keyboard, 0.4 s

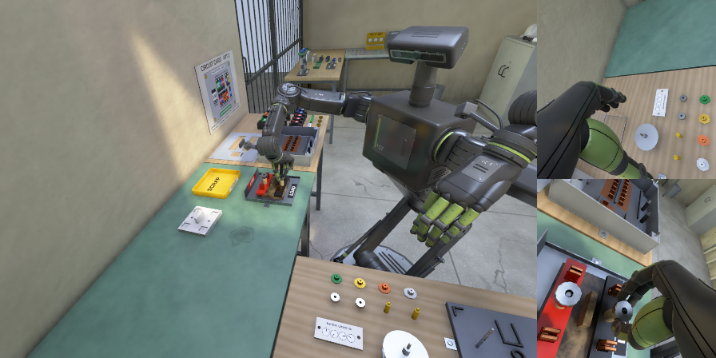R 1 606 873, 0 100 -1, 49 1 87, 24, tips 15 27 124, 24 66 125, 6 66 126, -10 43 56, -22 42 51. L 297 366 342, 0 100 0, 93 0 36, 96, tips 15 12 123, 21 -106 124, 4 -106 125, -13 -107 122, -28 -104 102. Base. Camera 1537, -5 58 81, 100 8 0

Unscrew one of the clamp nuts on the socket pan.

R> f1 w2 e41 z9 thumb 0 -5 0 index 0 4 0 middle 0 4 0
